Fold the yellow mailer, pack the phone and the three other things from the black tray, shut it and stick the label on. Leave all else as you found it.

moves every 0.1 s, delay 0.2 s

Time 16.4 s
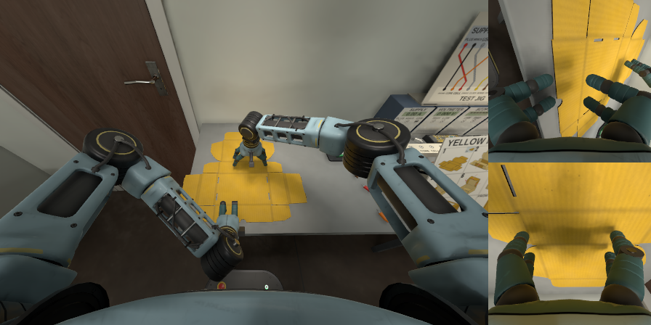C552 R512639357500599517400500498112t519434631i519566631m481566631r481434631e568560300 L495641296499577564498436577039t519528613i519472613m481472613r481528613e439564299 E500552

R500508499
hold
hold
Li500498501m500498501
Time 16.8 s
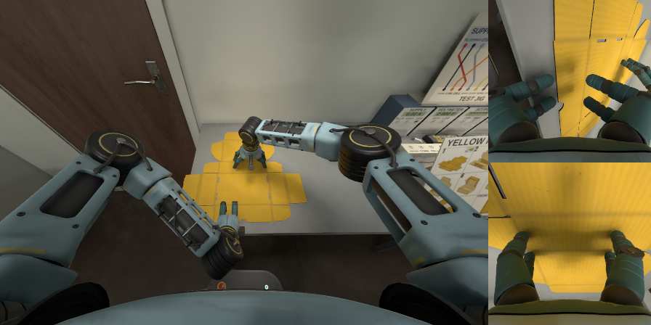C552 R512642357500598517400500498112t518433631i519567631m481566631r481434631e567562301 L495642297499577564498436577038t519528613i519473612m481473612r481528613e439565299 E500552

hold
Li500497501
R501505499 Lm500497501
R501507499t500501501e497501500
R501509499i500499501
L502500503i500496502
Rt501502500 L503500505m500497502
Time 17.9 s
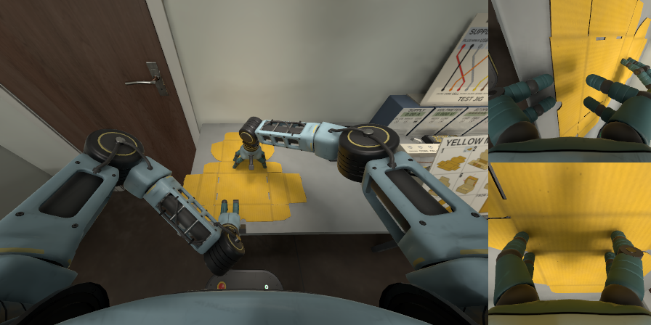C552 R512642358499599517400499498112t518433630i519567631m481566631r481434631e567562301 L496642299499577564499436577039t519528613i519472612m481472612r481528613e439564300 E500552

L503495507501500500500
L502490506502500500500
L502483506503500500500
Rt501503502 L502477507504500500500
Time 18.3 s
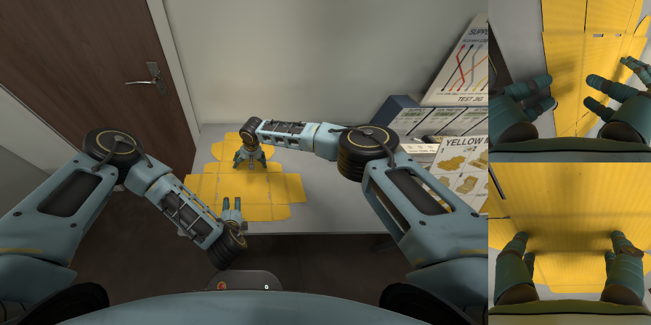C552 R513642358499599517400499498112t518433630i519567631m481566631r481434631e567562302 L497640301499577564499436577042t519528613i519469614m481470614r481528613e440563300 E500552

Ri500497501 L501469510505500500500i500500499m500500499
Rt501504502 L501463513506499500500i500501498m500501498
L501458519506499500500i500502498
L501456525507499500500i500502498m500501498
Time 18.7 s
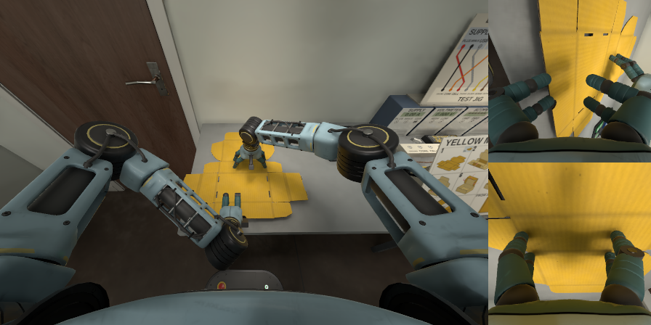C552 R513642358499598517400500498112t518433631i519567631m481566631r481434631e567562302 L497631302499575566499434575042t519528613i519469614m481470614r481528613e438558301 E500552

L501455532508500499500i500502498m500501498
Rt502504501 L501457537508500499500i500501498
Ri500496502 L500461535507500500500i500500499
Rt502505501 L500465532506500500500m500499501
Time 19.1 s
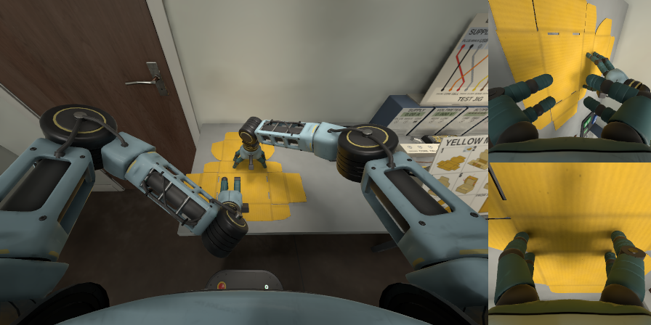C552 R512642358500599517400500498112t518433631i519567630m481566631r481434631e566562301 L497615312499569572499428569039t519528613i519472612m481472612r481528613e433549300 E500552

Ri500495502 L500469530506500500500i500499501m500499501
L500475529505500500500e492482495
Ri500494502 L499483520504500500500
hold
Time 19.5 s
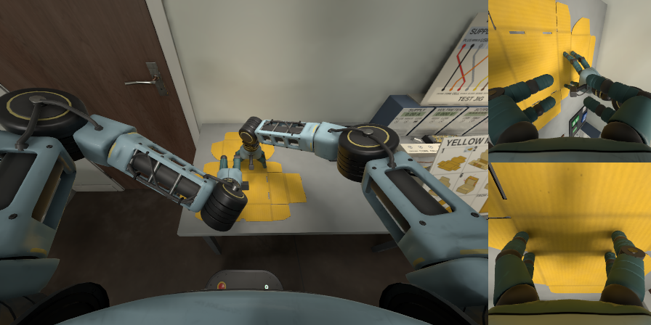C552 R512642358499599517400500498112t519433630i519568630m481566631r481434631e567562301 L497605321499565576499424565039t519528613i519472612m481472613r481528613e429542298 E500552

L499497503
Rt502505503i500493503 L500501498
L500513487498500500500
L501527474496500500500
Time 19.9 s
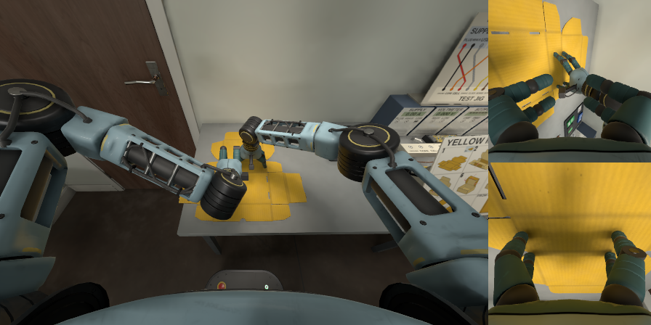C552 R512642358499599517400500498112t519433631i519567630m481566631r481434631e567561301 L497603323499564577499423564039t519528613i519472613m481472613r481528613e429540297 E500552

Rt501506502i500493503 L501538466494500500500
L501544465493500500500
L500548469493500500500
Rt501506502i500492503 L500550473493500500500
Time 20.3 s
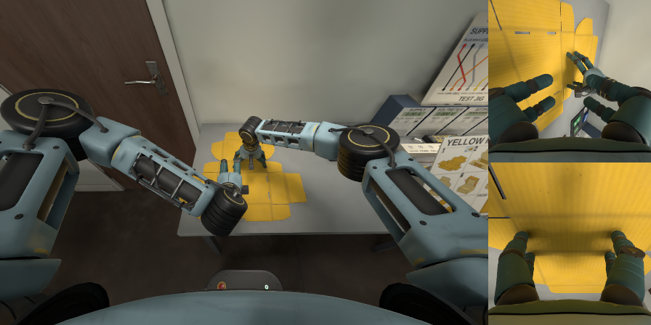C552 R512642358499599517400500498112t519433631i519567630m481566631r481434631e567561301 L497616313499569573499427569039t519528613i519472613m481472613r481528613e433546299 E500552

L500550479493500500500
Rt502507502 L500548483493500500500
Ri500491504 L500543488494500500500
L500537491495500500500
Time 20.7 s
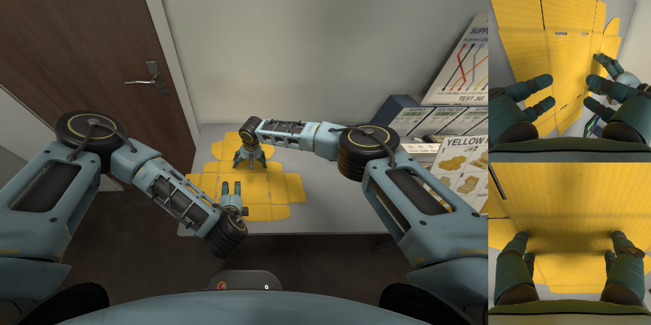C552 R512642358499599517400500498112t519433631i519567630m481566631r481434631e567561301 L497633305498574567499433574040t519528613i519472613m481472613r481528613e437557300 E500552

Rt501507503 L500524495
Ri500490504
hold
Ri500490503 L500501500499500499500
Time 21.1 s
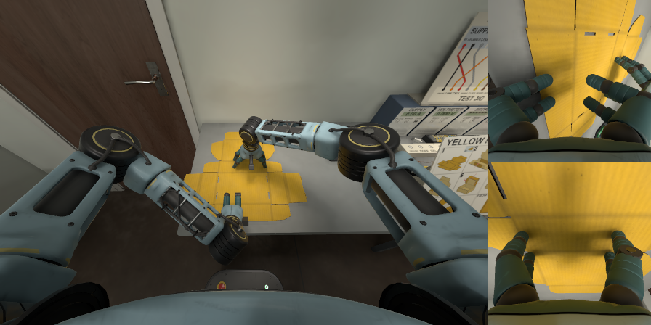C552 R512642358499599517400500498112t519433631i519567631m481566631r481434631e567561301 L497641304498576565499435576040t519528613i519472613m481472613r481528613e439563300 E500552

Ri500489503
L500500500
hold
Rt501508503
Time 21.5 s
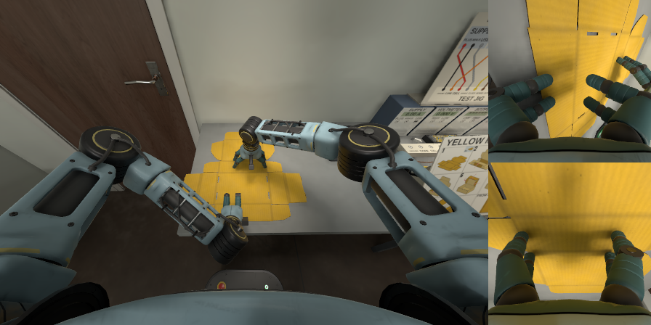C552 R512642358499599517400500498112t519433631i519567631m481566631r481434631e567561301 L497641304499576564498436576039t519528613i519472613m481472613r481528613e439563300 E500552

Ri500489504 L500500501
hold
Ri500488504 L500500502
Rt502509503
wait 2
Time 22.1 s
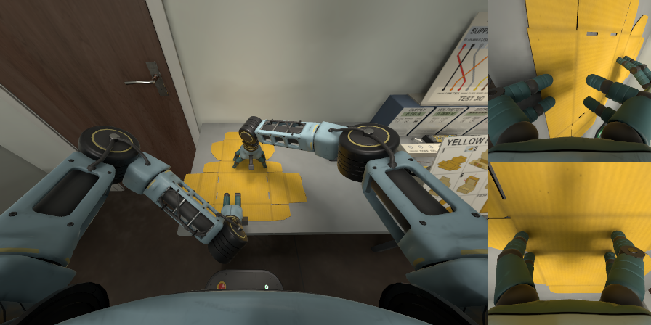C552 R512642358499599517400500498112t518433631i519567631m481566631r481434631e567561301 L497641304499576564498436576039t519528613i519472613m481472613r481528613e438563300 E500552

R503495495i500487504
R505483489
R507480478499501500500
R507484467497501500500t500501500i500498501e524483499
